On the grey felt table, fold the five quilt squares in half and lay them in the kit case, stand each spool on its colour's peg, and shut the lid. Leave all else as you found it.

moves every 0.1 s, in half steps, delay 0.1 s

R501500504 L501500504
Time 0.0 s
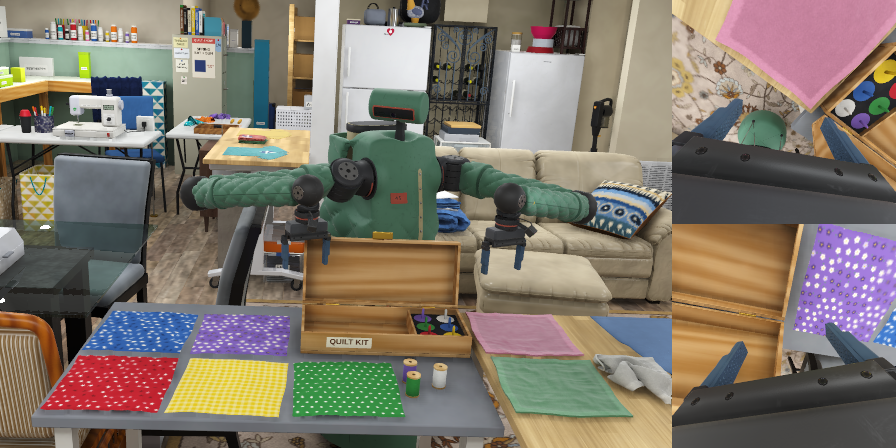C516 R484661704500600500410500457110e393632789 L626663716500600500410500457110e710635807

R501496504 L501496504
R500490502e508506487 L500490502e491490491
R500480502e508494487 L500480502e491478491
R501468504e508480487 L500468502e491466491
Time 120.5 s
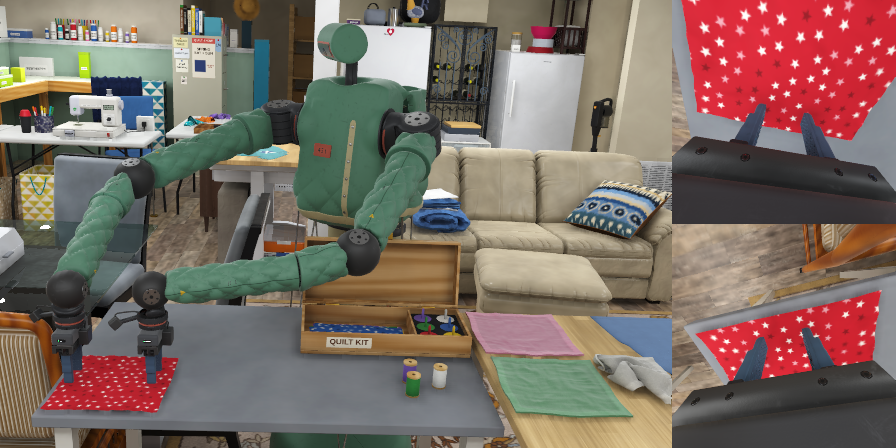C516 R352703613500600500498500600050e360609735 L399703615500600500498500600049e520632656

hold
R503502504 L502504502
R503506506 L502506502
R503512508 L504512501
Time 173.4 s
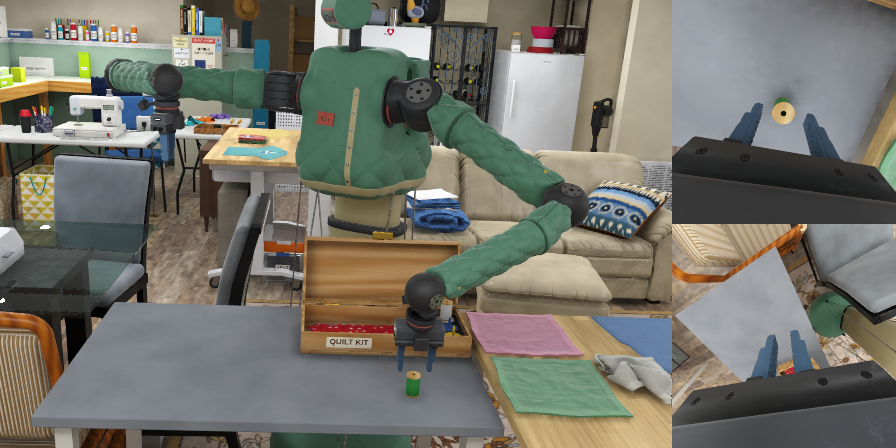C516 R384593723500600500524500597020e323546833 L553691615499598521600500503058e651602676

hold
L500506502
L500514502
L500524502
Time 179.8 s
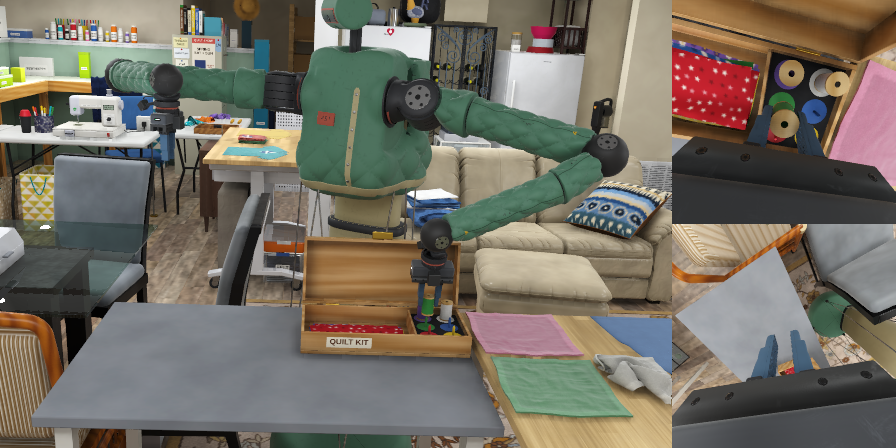C516 R385593723500600500524500597020e323546833 L570681688500598520600500502032e682573700

hold
hold
L500502502
L500506502
L500510502
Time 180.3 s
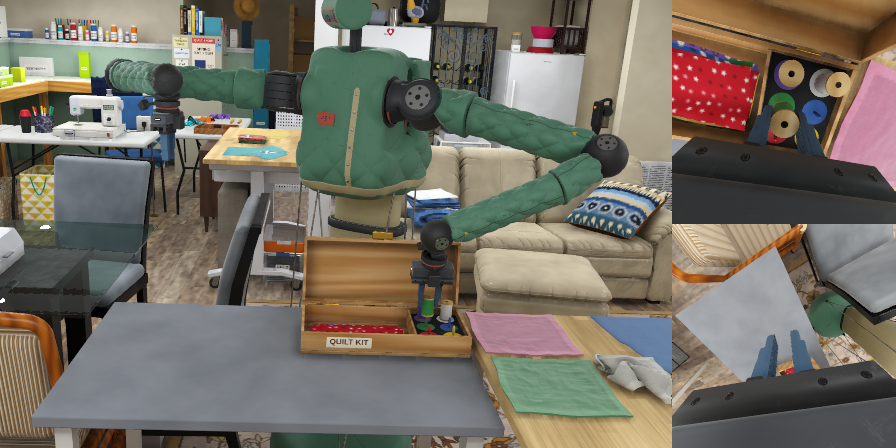C516 R385593723500600500524500597020e323546833 L570681688500598520600500502032e682574700

L500512502
L500512502
L500512502
L500512500
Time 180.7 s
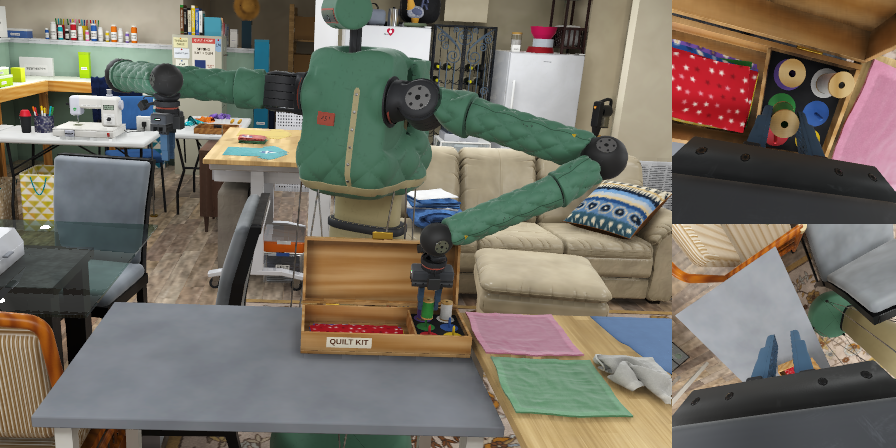C516 R385593723500600500524500597020e323546833 L570683688500598521600500502032e681575699

L500512500
L500510502
L500510502
L500512502
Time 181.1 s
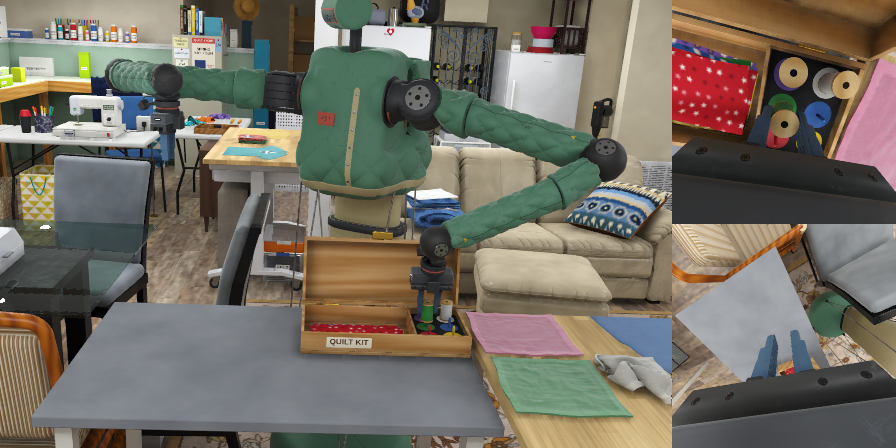C516 R385593723500600500524500597020e323546833 L570685688500598520600500502032e681576699

L500512502
L500512502
L500512502
L500512502
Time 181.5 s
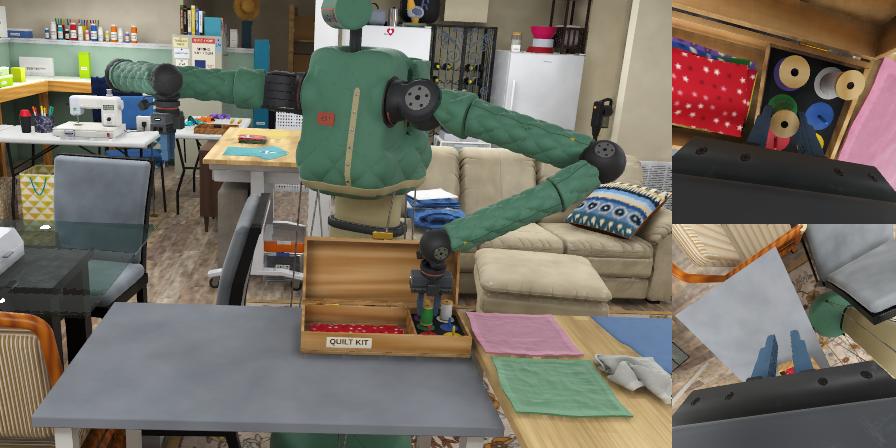C516 R384593723500600500524500597020e323546833 L570688688500598520600500502032e680578699

L500512502
L500512502
L500512502
L500510502
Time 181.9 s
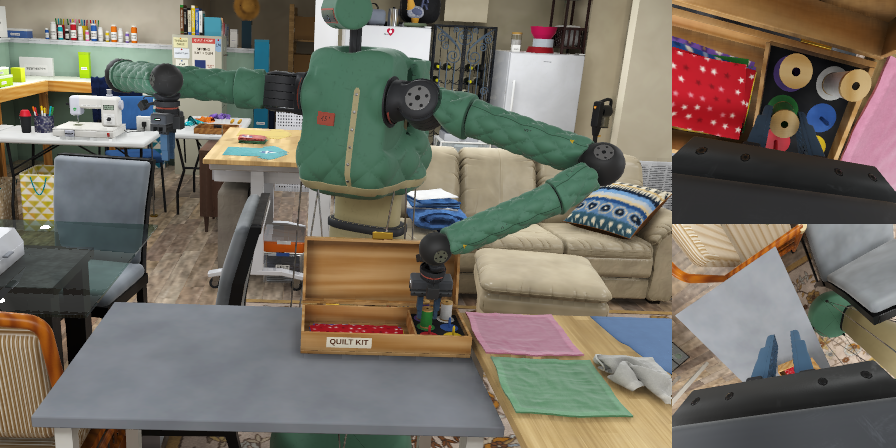C516 R385593723500600500524500597020e323546833 L570690688500598520600500502032e680579699

L500500502
hold
hold
L500502502
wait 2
L500500502500500500514
hold
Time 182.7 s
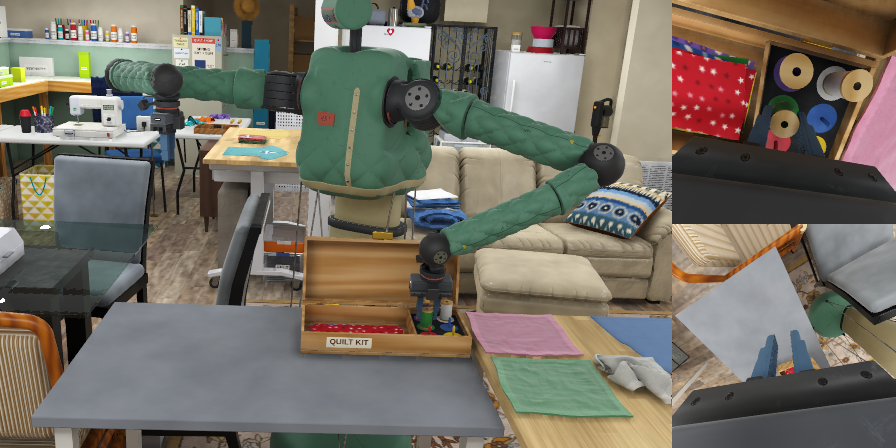C516 R385593723500600500524500597020e323546833 L570690688500598520600500502032e680579699

L500502502
hold
hold
hold
L500494502
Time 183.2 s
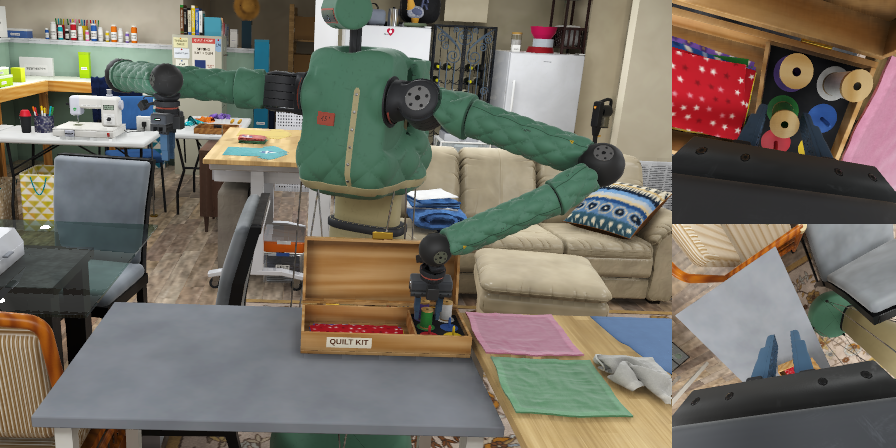C516 R384593723500600500524500597020e323546833 L570690688500598521600500502046e680579699

L502486500
L502472498500498500500
L500462498
L499454496
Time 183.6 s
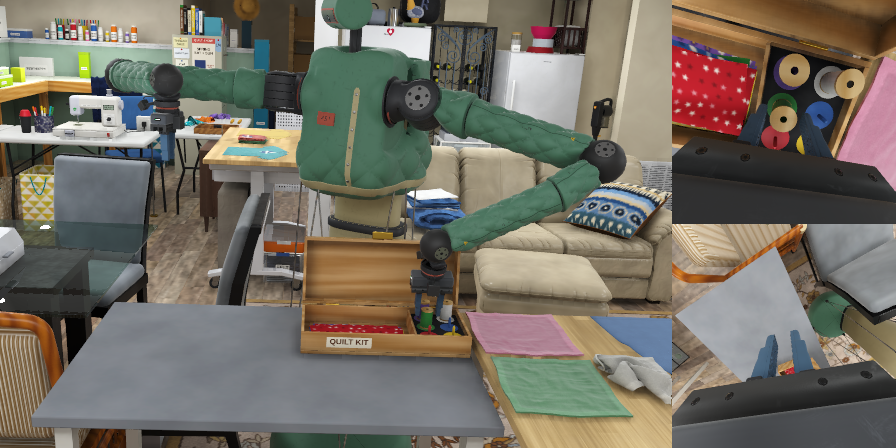C516 R385593723500600500524500597020e323546833 L570685687499598521600500503046e681576699

L505454493
L511458494500496500500
L519464493500488500500
L531472491498478500500
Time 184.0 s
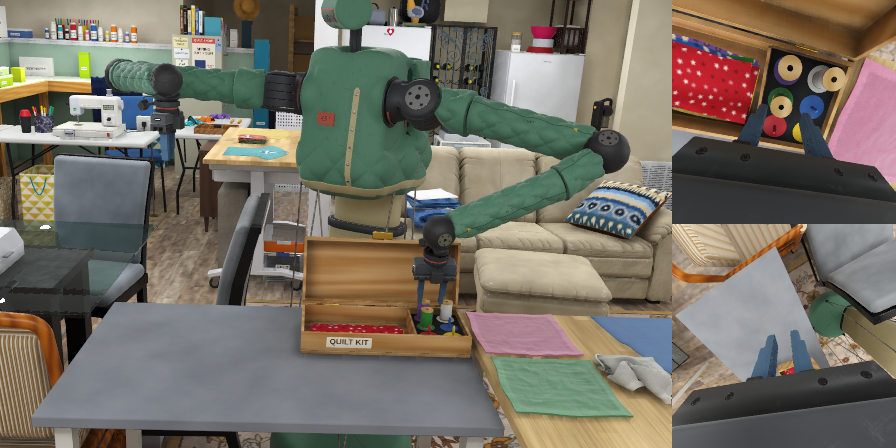C516 R384593723500600500524500597020e323546833 L572676686499598521600500506046e683568701

L541476490496470499500
L547482491496466499500
L551484490496466499500
L553486490496466499500
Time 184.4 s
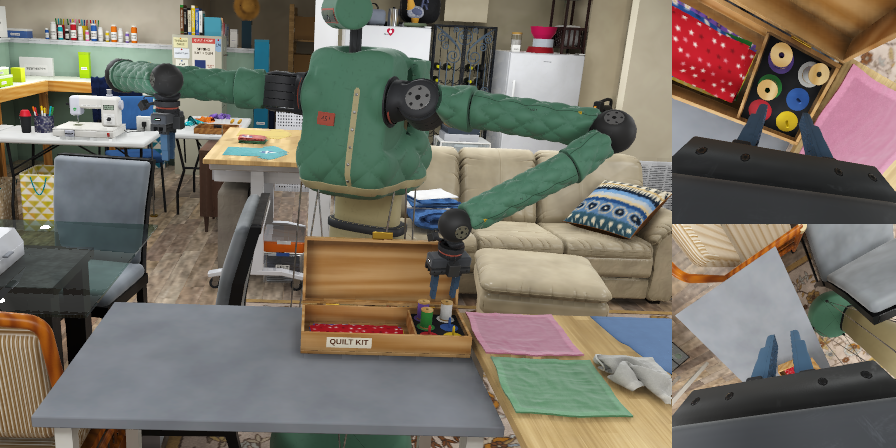C516 R385593723500600500524500597020e323546833 L582671683495598517596500529046e688554707

L551486488496464499508
L547488489496464499500
L547490491496464499500
L544494495498466498500
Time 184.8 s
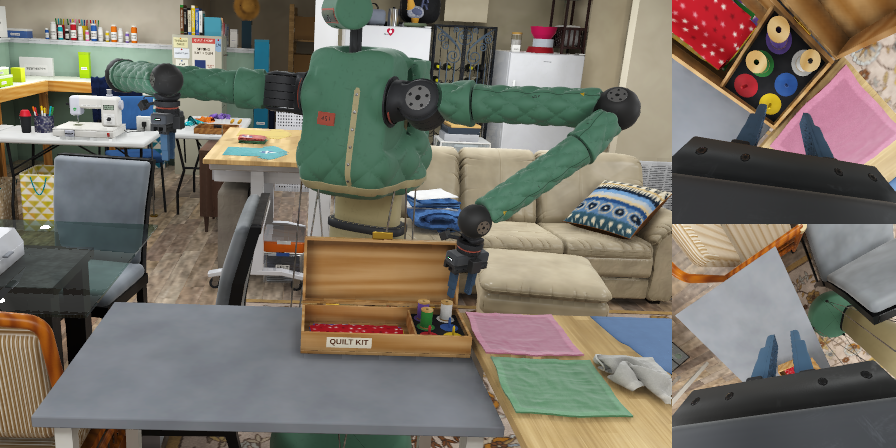C516 R385593723500600500524500597020e323546833 L592669680492599513585500553054e690541713

L542496498500466500500
L540498498500464500500
L538500498500464500500
L536502500500466500500
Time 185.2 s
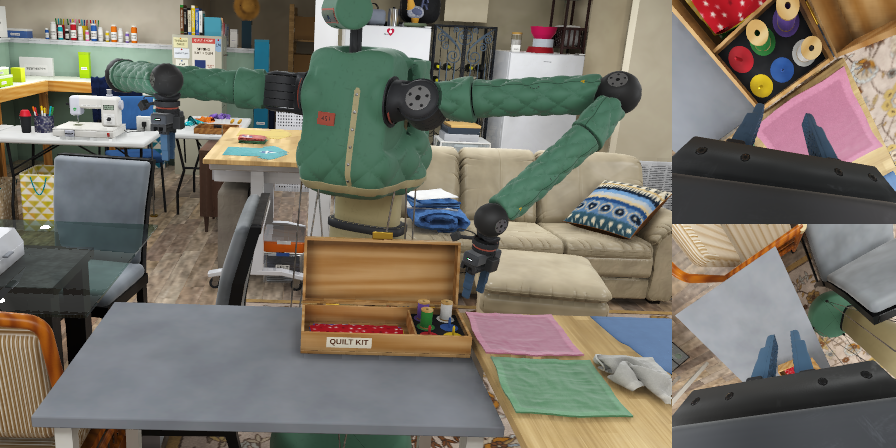C516 R385593723500600500524500597020e323546833 L600668679490599510569500572054e691532717

L538502500500466500500
L538500500500464498500e503478522
L538500500500464498500
L536500498500466500500
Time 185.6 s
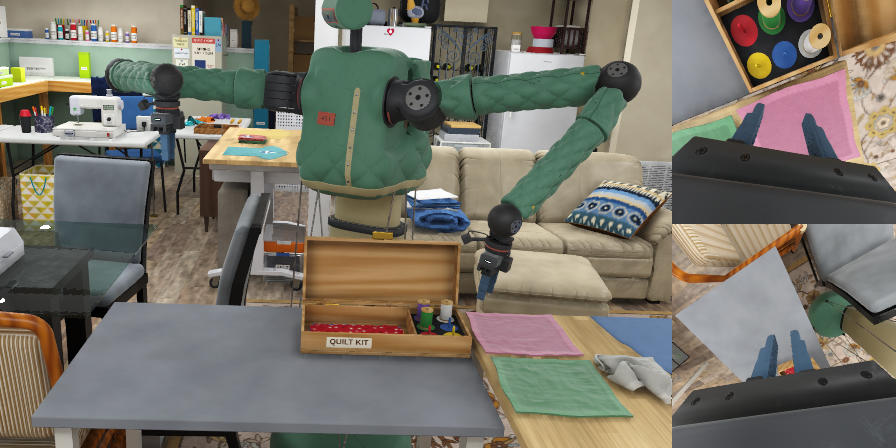C516 R385593723500600500524500597020e323546833 L608668679488599507548499588054e691526722

L536502498500466500500
L536502498500464500500
L536500500500464500500
L536500500500466500500
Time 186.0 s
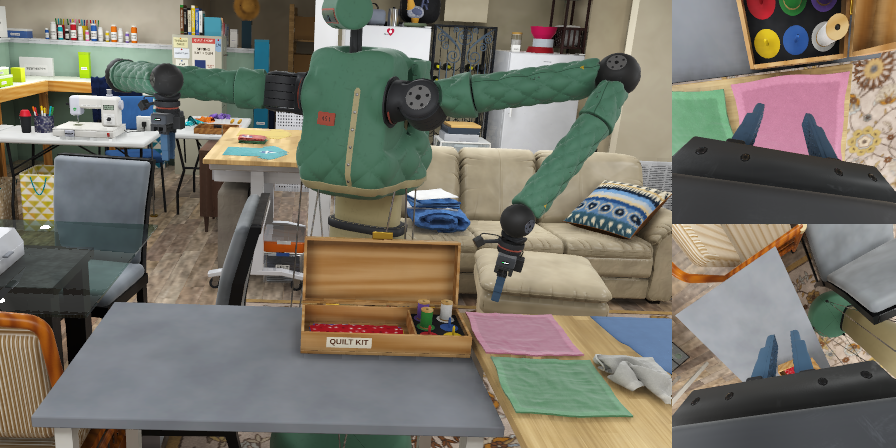C516 R385593723500600500524500597020e323546833 L616668678486599504525499597054e691520725

L535502501500468500500
L526500500500476498500
L516500502500484498500
L506500501
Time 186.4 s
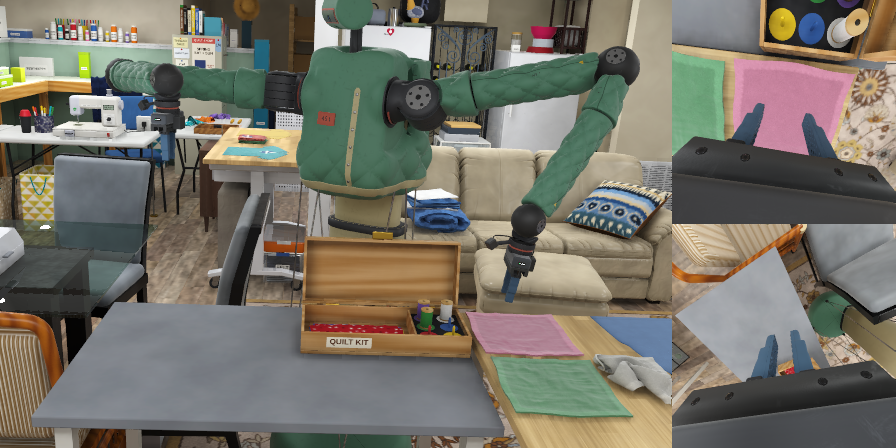C516 R385593723500600500524500597020e323546833 L622668678486599502507499600054e691517727

hold
hold
hold
B498500501
B491498502
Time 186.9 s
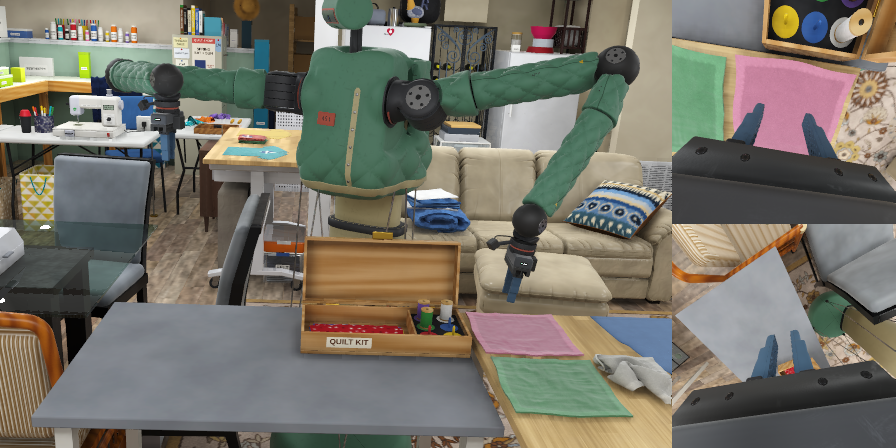C516 R385593723500600500524500597020e323546833 L622668678486599502506499600054e691517728

B481497504
B471495506
B462493508
B452491511
